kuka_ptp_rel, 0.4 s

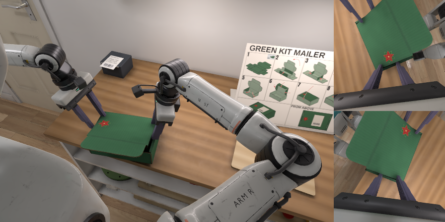R joints 89 43 -84 106 -82 83 -49, 437 -118 90, -1 24 -97, 92 37 8, 51. L joints 105 42 -102 114 -79 70 -29, 412 98 89, 4 -23 -97, -99 15 -8, 50. Torso joints 289. Base. Camera 57 -288 647, 63 21 -75, 31 -95 0

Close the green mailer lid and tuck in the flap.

R: PTP_REL {A1 0.01, A2 -0.14, A3 -0.05, A4 -0.16, A5 0.11, A6 0.18, A7 -0.12}
R: GRIP(49.9)
L: PTP_REL {A1 0.26, A2 -0.01, A3 -0.52, A4 -0.31, A5 0.59, A6 -0.46, A7 -0.81}
L: GRIP(49.8)
